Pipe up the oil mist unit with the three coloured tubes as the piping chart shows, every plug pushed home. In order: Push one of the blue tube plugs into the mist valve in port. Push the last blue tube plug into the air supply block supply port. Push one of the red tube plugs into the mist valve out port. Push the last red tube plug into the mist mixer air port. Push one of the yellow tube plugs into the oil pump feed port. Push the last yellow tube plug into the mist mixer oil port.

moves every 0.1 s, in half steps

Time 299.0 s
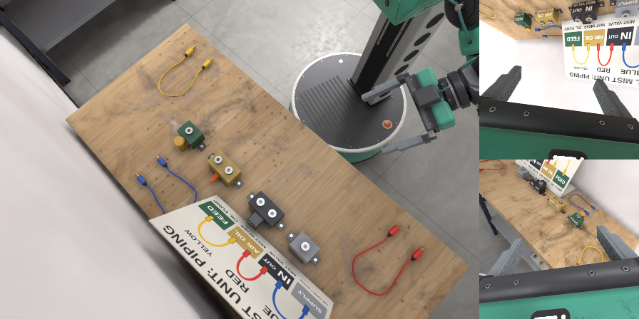C571 R492655425483548414408462496110e482697532 L556658322417554485520503402110e652704313

R500498502 L502498502
B502498502
B507491505
R501500504 L499498504 B514483511
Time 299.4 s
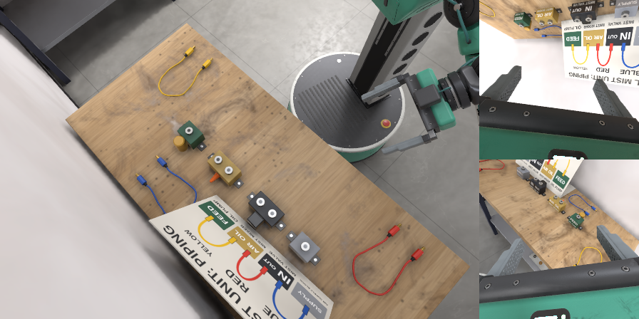C571 R492655425484549414408462496110e479697532 L556658322417553484521504402110e651704314

B520475516
B526467521
B531461524
B536456528
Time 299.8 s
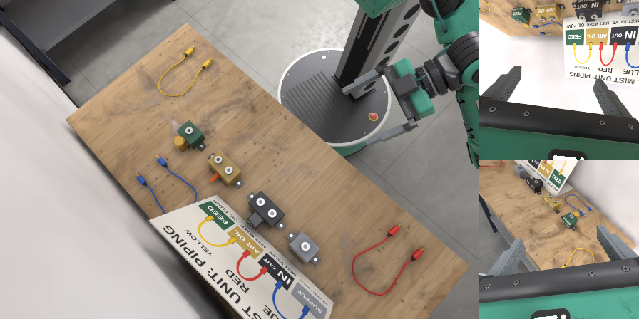C571 R475655426490549413408462489110e459697531 L546658327418554478528503404110e644703324

B540453531
B542450533
B542449533
B541450532
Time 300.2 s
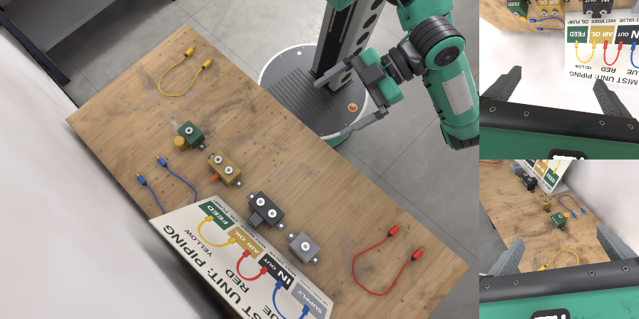C571 R452655423499549413410462480110e427697527 L533658332421554470537503407110e631704339

B540452531
B537455529
B533460526
B529465522
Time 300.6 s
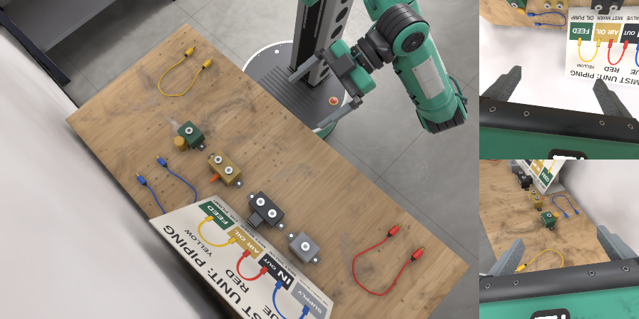C571 R433655419506548413412462472110e398697520 L521658336424554464545503411110e618704351

B522472517
B516480513
B509489508
hold
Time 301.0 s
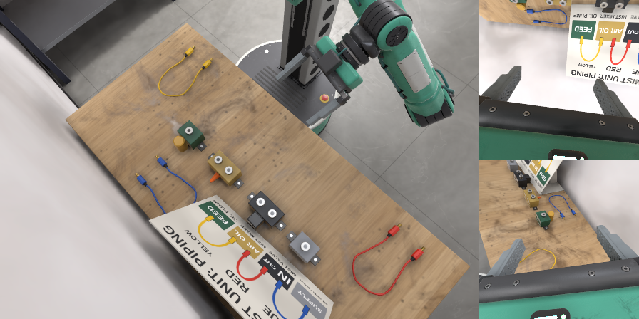C571 R426655417509548413413462469110e385697516 L516658337425554461548503412110e612704356

L506500499
hold
hold
hold
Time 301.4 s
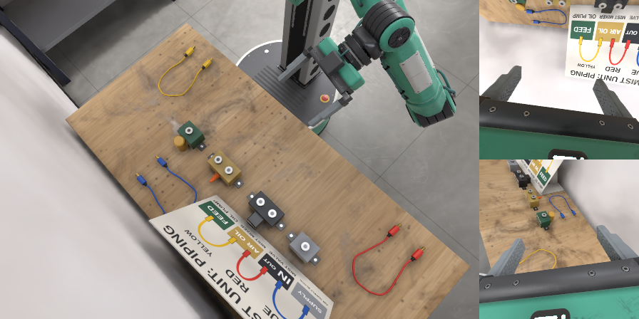C571 R427655417509549413413462469110e385697516 L517658337425554461548503412110e612704356

hold
hold
L499494486500502500460
L494492471502508498460
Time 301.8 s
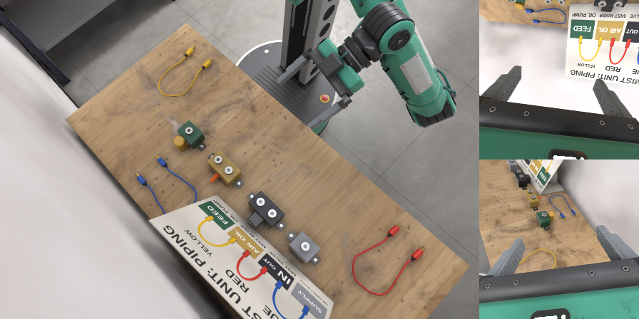C571 R427655417509548413413462470110e385697516 L517658334425554462547503412099e612703356

L482498471501516496460
L469508478503524493460
L456516487502530489466
L445524493502532489500
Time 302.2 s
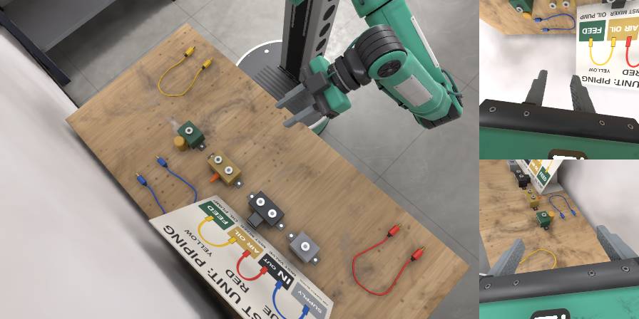C571 R427655417509549413413462470110e385697516 L508660329423560478529503404036e612698352

L433534500502534489500
L423542504502534489500e473470467
L418548507500534490500e449488464
L414552508498534490500e427508464
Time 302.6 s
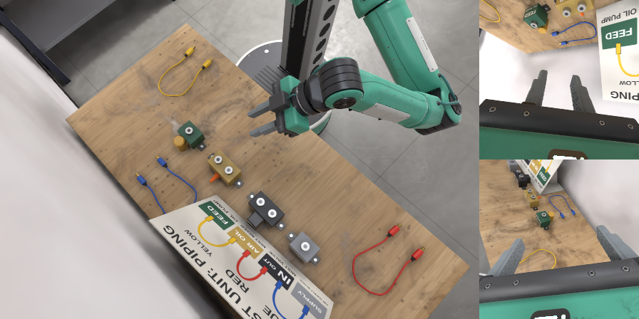C571 R427655417509549413413462470110e385697516 L491671329425566499504502400036e606691345

L413552506498530490500e414526469
L413554506498530492500
L415554504498530492500
L416554501498528490500
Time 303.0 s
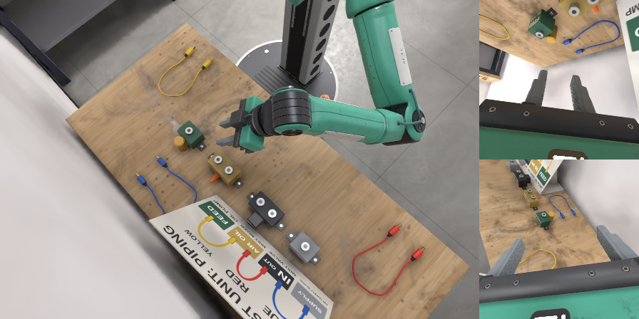C571 R427655417509549413413462470110e385697516 L472683330431571515481502402036e587697340

L416554499496528491500
L418554497496528491500
L419556495496528493500
L419558493494530493500
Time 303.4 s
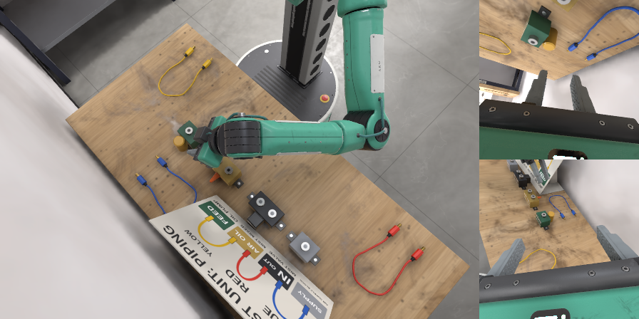C571 R426655417509549413413462470110e385696516 L456694329440575526463502407036e566700338

L422558490494530491500
L426560487492532491500
L430558488492532491500
L437556491492532491500
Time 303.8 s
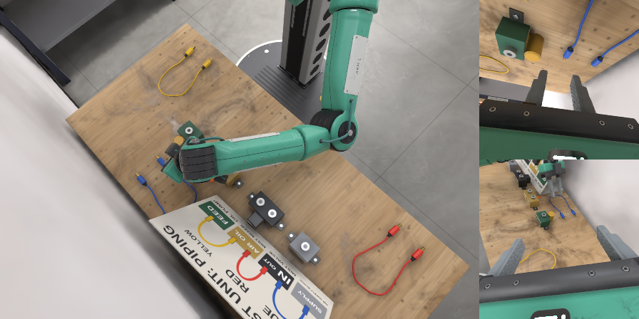C571 R426655417509549413413462470110e385696516 L438709326454581537439501421036e546698338

L448550495492528493500
L459544498493522495500
L472534502495512497500
L483524506e472508512
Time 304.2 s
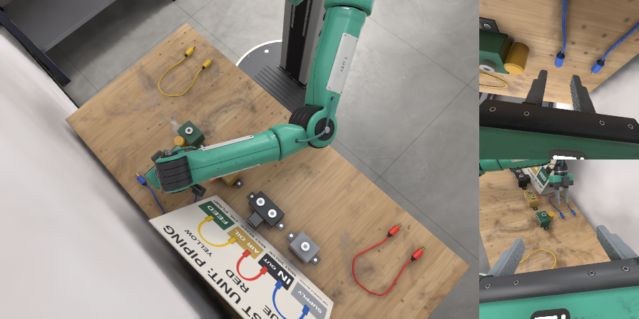C571 R426655417509548413413462470110e385696516 L429719325462584540428501431036e533696340

L493514506498500500500
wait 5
L502496502
hold
L502496502
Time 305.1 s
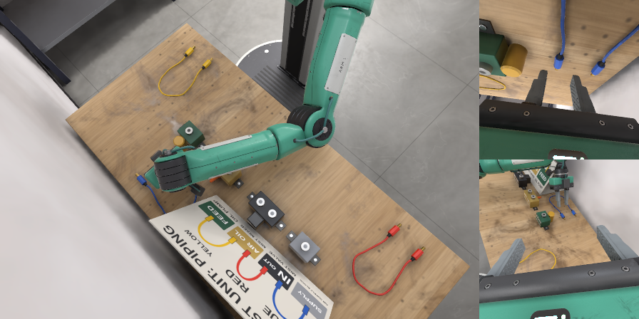C571 R426655417509548413413462470110e385697516 L429720326462584539428500431036e532697341

hold
hold
L499506506
L496516509
L493524514
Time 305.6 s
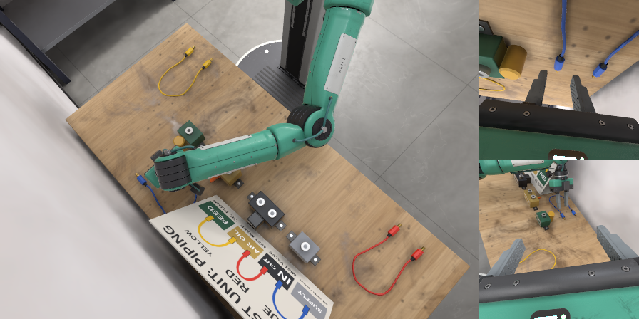C571 R426655417509548413413462470110e385697516 L428722327462584539428500431036e532698342

L491528514500502502500
L489530515
L489528515
L491524516502500500500
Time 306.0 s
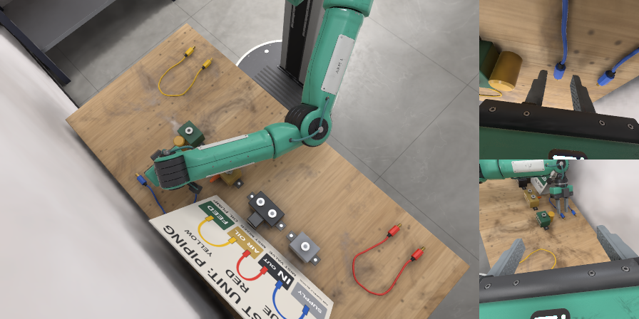C571 R426655417509548413413462470110e385697516 L425728330462583540427500431036e531701344

L493520514
L494514509
L497510505
hold
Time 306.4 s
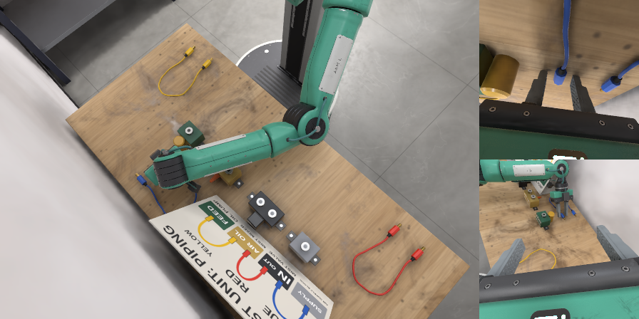C571 R426655417509548413413462470110e385697516 L424732332462583541427501431036e530702345

hold
hold
L502498502500500500464
hold
hold
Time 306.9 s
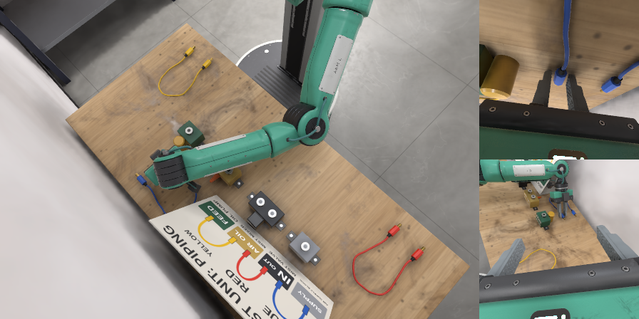C571 R426655417509548413413462470110e385697516 L424732332462583541427501431016e530702345

hold
L500498502
hold
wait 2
L500480502
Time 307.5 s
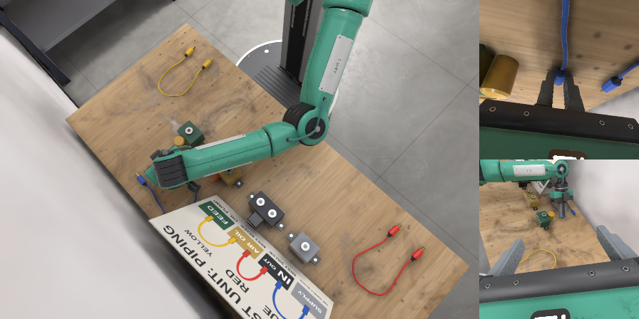C571 R426655417509548413413462470110e385697516 L424732332462583541427501431015e529702345

L498460502
L496436503
L496418503
L497404505
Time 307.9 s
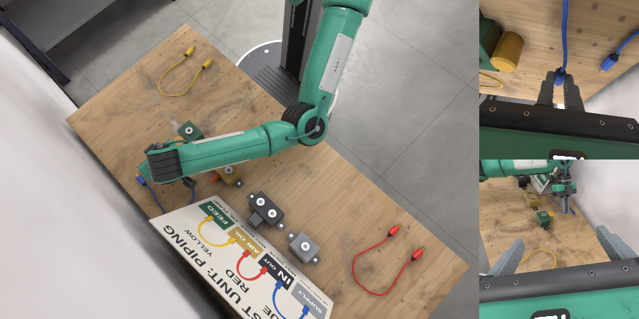C571 R426655417509548413413462470110e385697516 L423720332462583541428501431015e528697343

L495396507e476458491
L495394507e472458494
L498394509e474454493
L500394510e478450492
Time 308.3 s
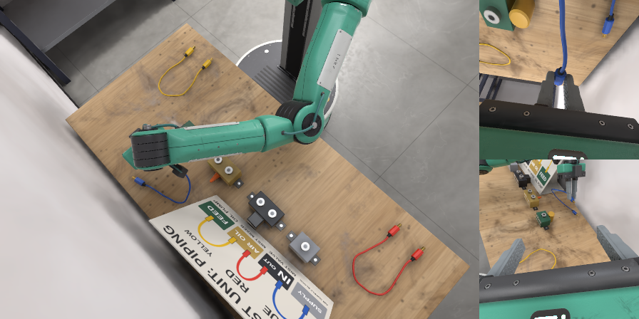C571 R426655417509548413413462470110e385697516 L422697333462583541427501431015e523688340

L502394510e476450495
L504392511e478442492
L507394515500500500500e491430486
L512396516e504420481
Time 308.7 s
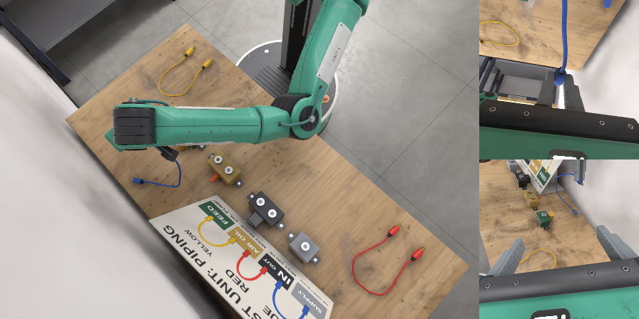C571 R426655417509548413413462470110e385696516 L422674335462583540427500431015e520675338

L516396517e507422484
L523396520e511420485
L527398523500498500500e519418486
L536404525498494498500e524426489
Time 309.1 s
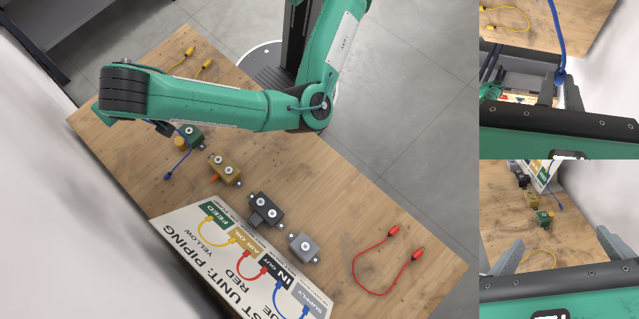C571 R426655417509548413413462469110e385697516 L426652339462583540428500431015e523657334

L547410527497490496500e534432489
L555424527494482493500e545438489
L559440526492474489500e543450491
L558462523491470488500e545458492
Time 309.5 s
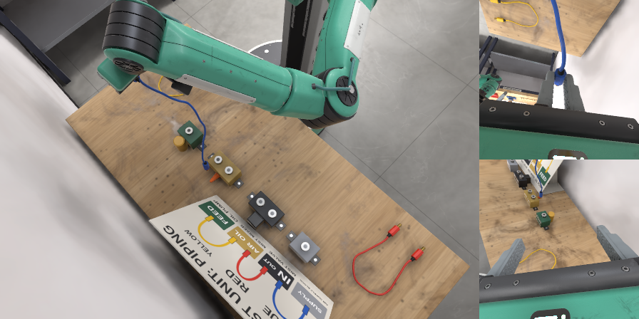C571 R426655417509548413413462469110e385697516 L437635345461587531438500421015e533643331

L553478519491470486500e546454494
L550488514493468485500e544454497
L548494512493468485500e543458499
L550500512493468485500e537468500
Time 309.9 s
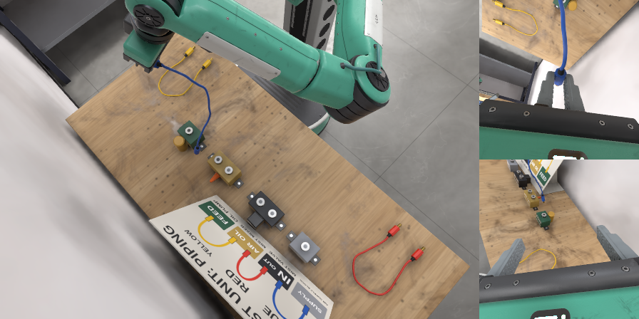C571 R426655417509548413413462469110e385697516 L448633348465592516459500409015e544634330

L551504510494468483500e533472501
L551512508496468482500e540464504
L550516506497470484500e542464505
L552518503499470484500e538474504
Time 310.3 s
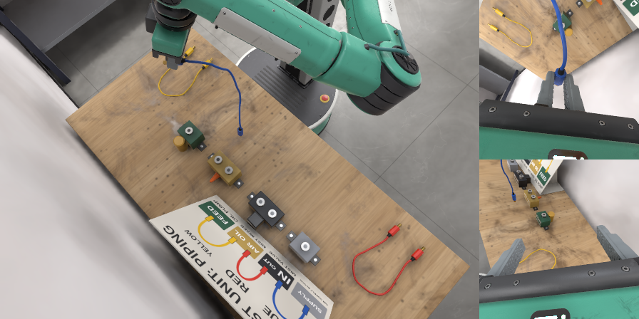C571 R426655417509548413413462469110e385697516 L459635349475597505482501402015e553626331

L553522501498468482500e531482504
L551526499500468482500e531484504
L551528498503468483500e534484505
L552530493503468483500e534484505
